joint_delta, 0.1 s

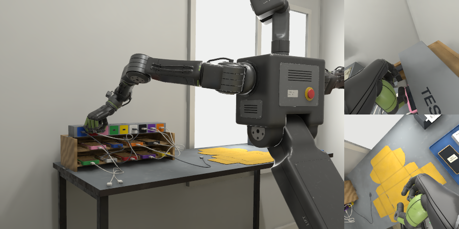R joints 117 79 -115 76 -51 77 -121, 471 -420 265, -3 91 -42, 55 -33 -77, 8, tips 17 30 107, 18 64 108, 6 44 74, -10 40 66, -21 39 59. L joints 102 47 -122 65 -113 82 -58, 581 513 147, 16 8 -98, 12 -99 -6, 2, tips 16 -35 106, 19 -58 108, 6 -45 63, -10 -43 56, -22 -41 51. Torso joints 418. Base. Camera -830 940 303, 86 -50 -5, -50 -87 1

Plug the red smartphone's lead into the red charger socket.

R500500500500500500500501t500500500i500500500m500500500r500500500l500500500 L504507499514497502506498t505476485i506525481m500500500r500500500l500500500 B500500500
